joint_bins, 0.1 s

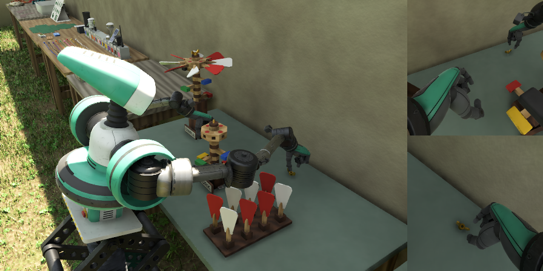R joints 94 17 -85 46 -119 54 -144, 766 -133 794, 0 0 -100, 100 1 0, 19, tips 15 23 124, 15 70 125, 7 43 74, -10 40 66, -22 40 60. L joints 54 64 -38 121 62 -63 56, 536 169 874, 0 -42 -91, -100 0 0, 25, tips 16 -19 107, 16 -75 108, 6 -44 74, -10 -41 66, -21 -40 59. Torso joints 160. Base. Camera -198 -976 1629, 46 75 -48, 84 -54 -3

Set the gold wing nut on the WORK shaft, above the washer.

126 123 127 121 127 124 129 49 128 128 128 128 128 128 128 128 128 128 128 128 128 128 128 128 128 128 128 128 128 128 66 128 128 128 128 128 128 128 128 128 128 128 128 128 128 128 128 128 128 128
